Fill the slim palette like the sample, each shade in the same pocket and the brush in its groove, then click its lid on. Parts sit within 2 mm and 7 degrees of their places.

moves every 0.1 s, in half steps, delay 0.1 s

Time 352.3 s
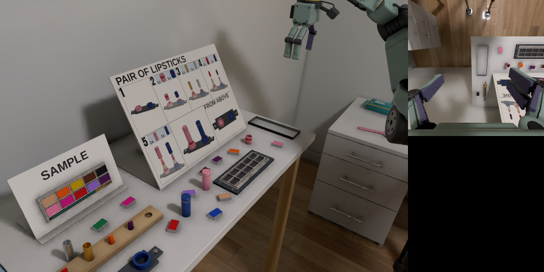C530 R577569490500600500437500422120e656549506

hold
B499502500
B497508500
B494516500
B490525500
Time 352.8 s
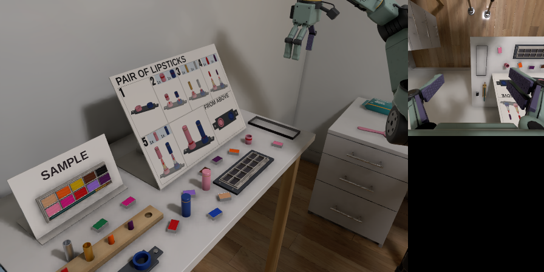C530 R577569488500600500437500422120e656549505

B488531500
B486536500
B485538499
B484541499
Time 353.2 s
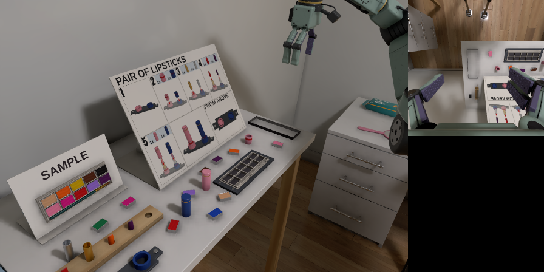C530 R572569474500600500437500422120e652549493

B484540500
B485537500
B487532500
B490525500
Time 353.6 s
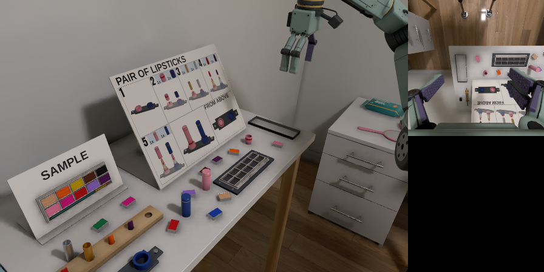C530 R567569458500600500437500423120e646549475

B493519500
B496510500
hold
hold
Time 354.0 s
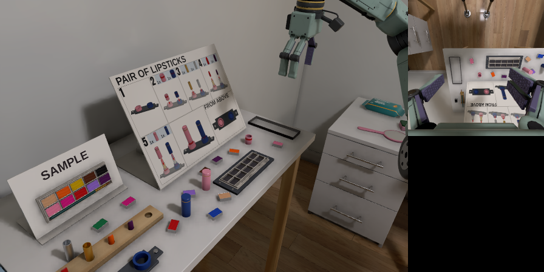C530 R565569451500600500437500423120e644549467

hold
hold
hold
hold
R500490500500506500500
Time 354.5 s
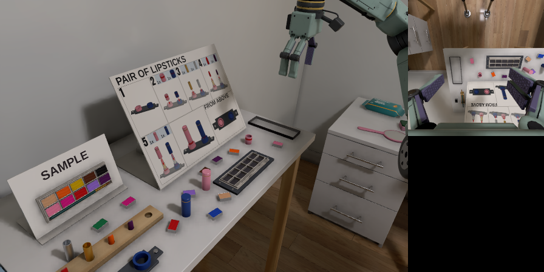C530 R565569451500600500437500423120e644549467

R498482502500512500495
R494488515498522500500
R487500528498530500490
R482508534498536502500
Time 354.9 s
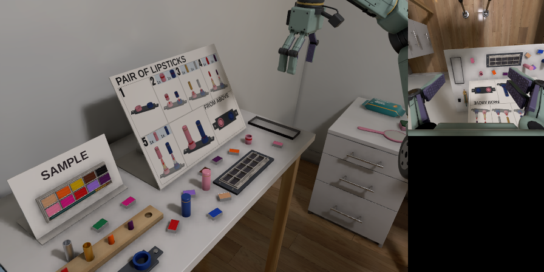C530 R565567452500600499430500428115e644547466

R478510537498538502492
R478512539498538502500
R478514541498538500490e485512512
R480514540498540500500e481514514
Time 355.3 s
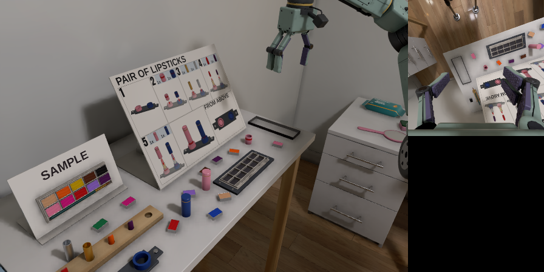C530 R560569461499600498412498453102e642547466

R478514541498540500491
R478512541500540500500
R478512539500538500492
R478512539498538502500e481514512
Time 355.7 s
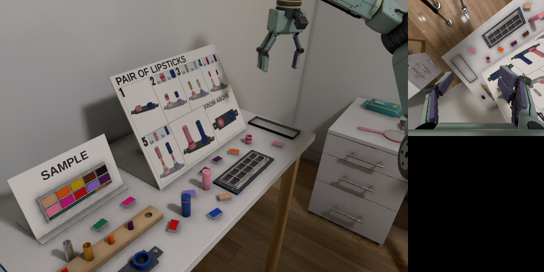C530 R556571468498600497403498477091e639548467

R480512540498538502491e480522516
R478512541498540500500
R478512541498540500491
R478512539498538500500
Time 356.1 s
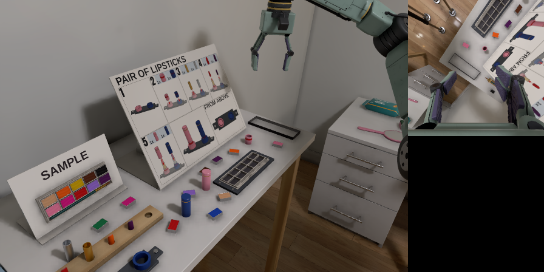C530 R551574477497600496400497505079e635550469

R480514540498538500491
R478514541498540500500
R478512539498540500491
R478512539496540500500
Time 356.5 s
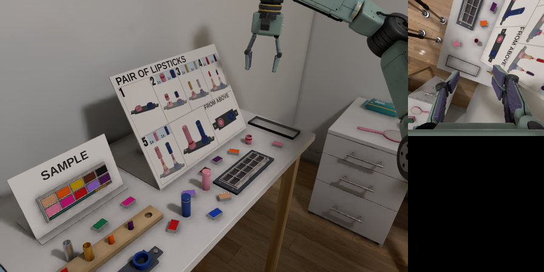C530 R547577485496600495406498533067e631550469

R478512541496538500492
R478512541498540498500
R478512539498538498491
R478512539498538498500
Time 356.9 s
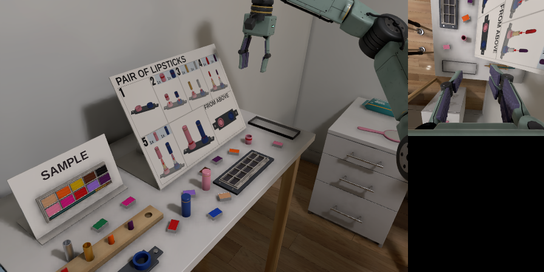C530 R542579494495600493421500561055e623551469

R478514541496538500491
R478514541496540500500
R478512541498540498491
R478512539498538498500
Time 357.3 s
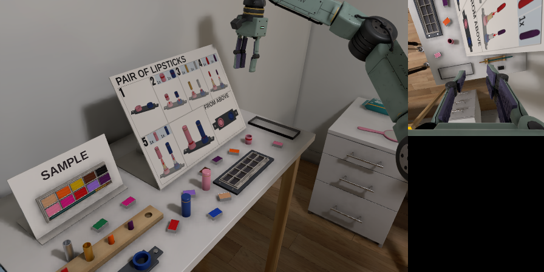C530 R538582502494599491439503579044e617553470

R478512541498540498491
R478514541496540498500
R478512541496540498492
R480514538496538498500
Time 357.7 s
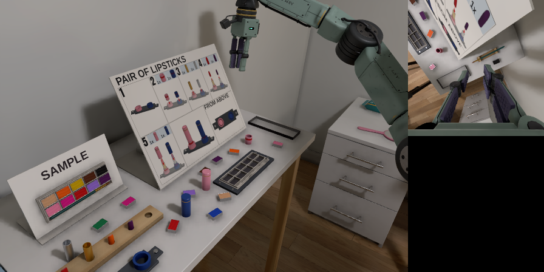C530 R533584510493599490463506593031e608555469

R480516537498538496494
R479522531498538496500
R481528526496540496497
R486538520496538498500
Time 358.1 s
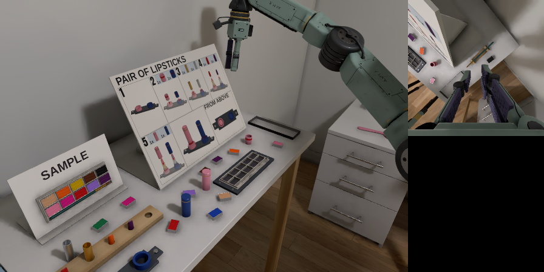C530 R529588517492599489491510599022e596560467

R487546510496538498500
R490556501496538496500
R491564493496538496500
R493568491496538496500
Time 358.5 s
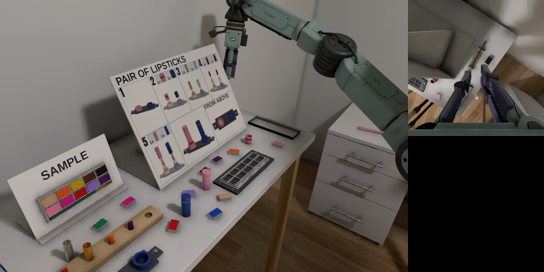C530 R526597520491599488519514597020e595564468

R493568491496540498500
R491568491494540497500
R493566491494538497500
R493560491496532496500
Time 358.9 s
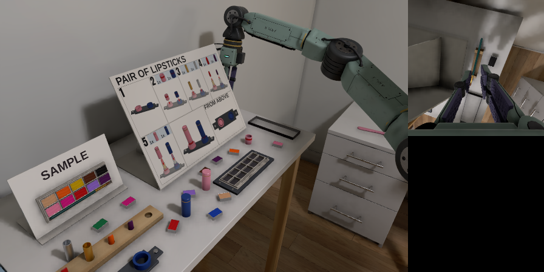C530 R524613518490599487549516586020e603570474

R495548493496524498500
R496530496498514500500
R498514498
hold
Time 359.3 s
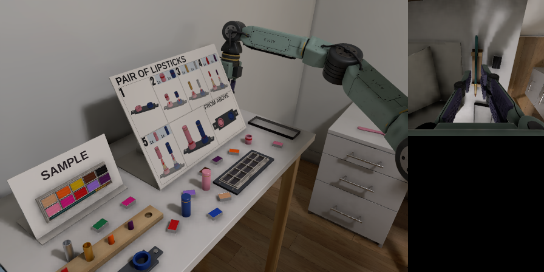C530 R523622516489598486561517577020e605572475

R500500500500500500500
hold
hold
R500510498e500498500
R500522496500500500494e504500502
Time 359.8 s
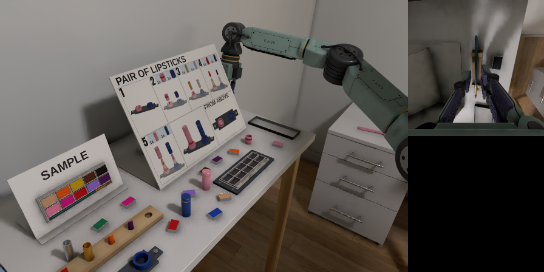C530 R523623516489598487561517577020e605572475

R500524496
R500518498
hold
R500502500
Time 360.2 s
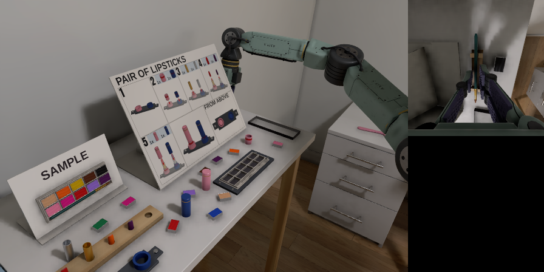C530 R523627516489598487561517577014e606573476

R500500500500500500493
hold
hold
hold
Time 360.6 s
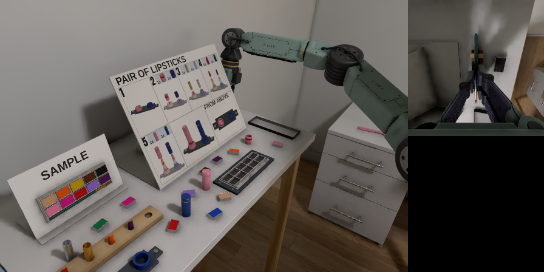C530 R523627516489598487561517577006e606573476

hold
R500500500500500500497
hold
hold
R516482496500494500500
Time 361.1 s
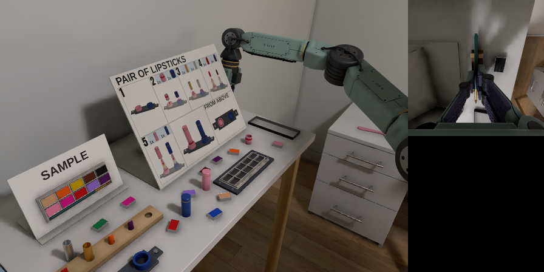C530 R523627516489598487561517577005e606573476

R533464490502486500500
R558454481506474501500
R573456472506466501500
R582462464506462501500e599474501
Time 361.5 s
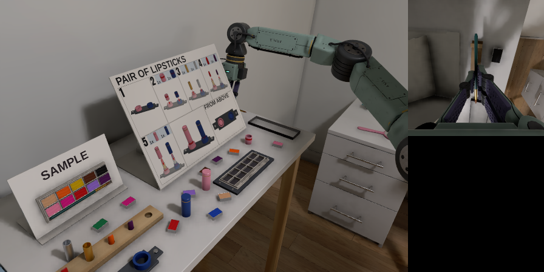C530 R529621514490599488553516583005e613569476

R582468456506460501500e599492501
R585470448506460501500e600490495
R582472438506460499500e593486487
R574474423506460497500e585504490
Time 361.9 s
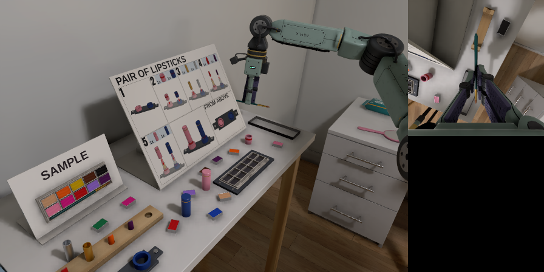C530 R546614505492599491528511595005e634565476

R558480409506460497500e572510492
R533492400506460499500e545506493
R508502392506460499500e523496493
R487510389504460500500
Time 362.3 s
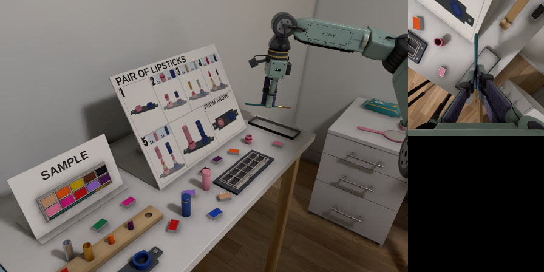C530 R559610487494600495500505600005e650564474

R473514390504460500500
R462520394502460500500
R457522392502458498500
R456522396502460498500
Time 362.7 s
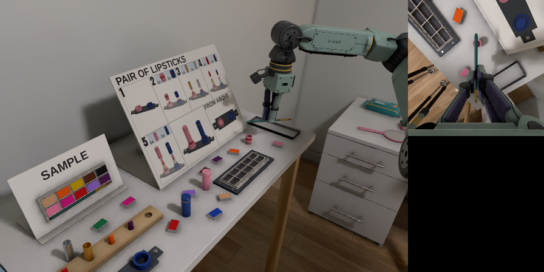C530 R554613465495600498472501596005e647564474

R456522400504460500500e422532521
R457522404502460500500e416536520
R457522408502460498500e417520510
R460522410502460496500
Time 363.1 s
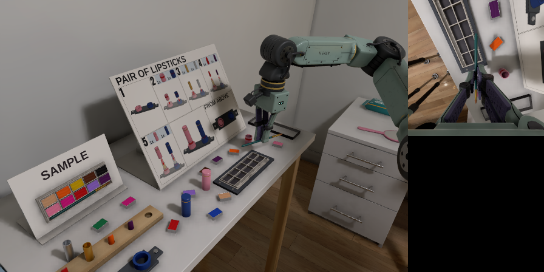C530 R545618442497600499442499582005e626568477

R462524414502462498500
R470524431500470498500
R480522452500478498500
R489516475
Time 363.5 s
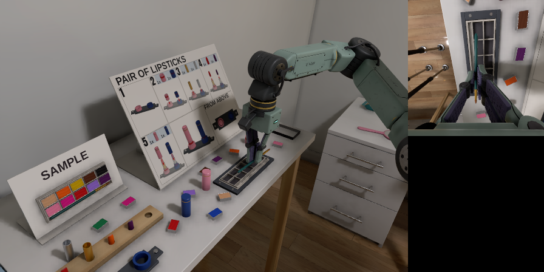C530 R538622426500600500425500566005e613568476

R495510491
hold
hold
hold
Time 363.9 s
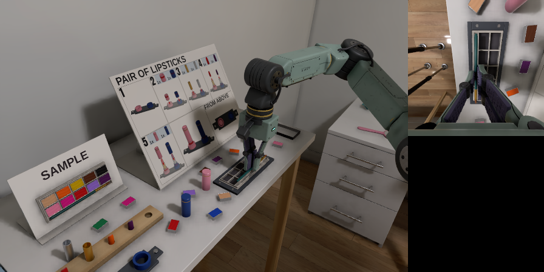C530 R537625423500600500422500563005e610569476

hold
R500502500500498500500
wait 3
R500506502
R500512502500498500500
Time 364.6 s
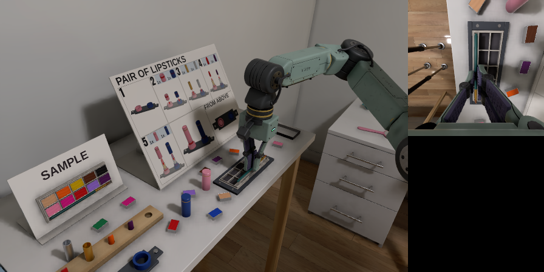C530 R537625423500600500422500562005e610569476

R502512502
R502508500500500500505
R500504500
hold
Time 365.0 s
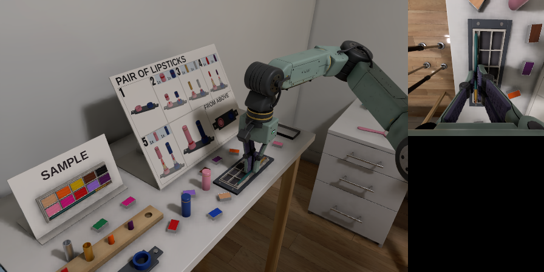C530 R537627423500600500421500562008e610570476

hold
hold
hold
hold
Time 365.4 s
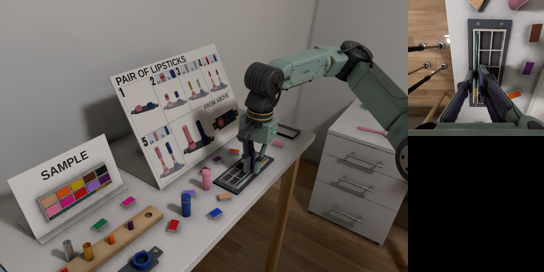C530 R537627423500600500421500562011e610570476

hold
hold
R500482500500492500500
R500464500500482500500
R500452500500470500500
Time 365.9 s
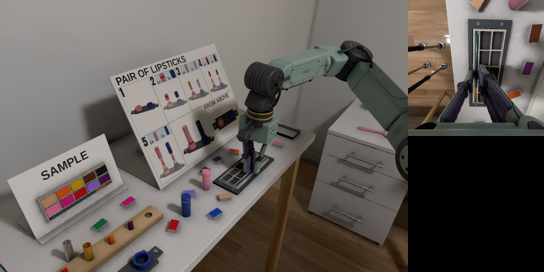C530 R537626423500600500420500560011e610570476

R500450500500462500500
R500452500500460500500
R500454500500460500500
R498458498500462500500
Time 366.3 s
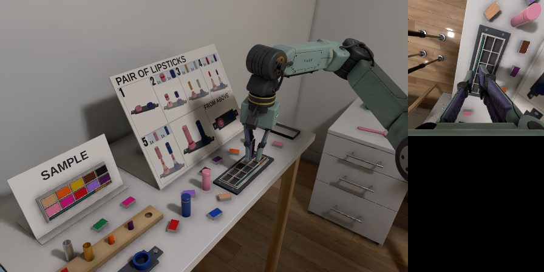C530 R537616423500600500408500539011e610568475

R495464494500462500500
R493474491500462498500
R491480489500460498503
R488486487500460500500
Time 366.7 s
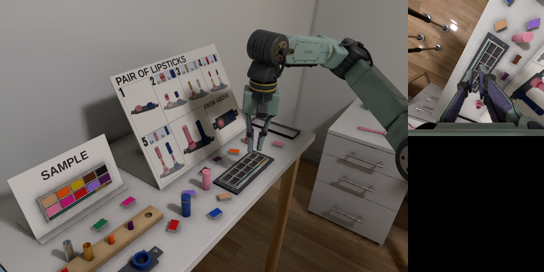C530 R536607422500600500400500509011e606569474

R486490483500460500500
R484496482500462500500
R484500480500460500500e477496491
R484502482500460500500e479494490
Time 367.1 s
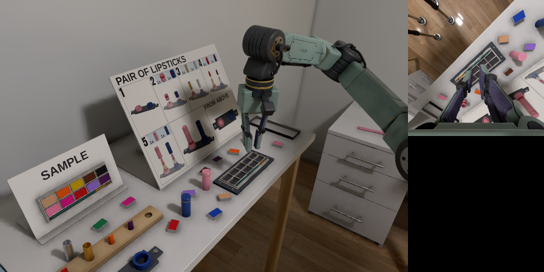C530 R533606419500600500401500483014e601570473

R484504480500460500504
R481506478500462500500
R481506478500460500504e475500489
R481506478500460502500e477498489
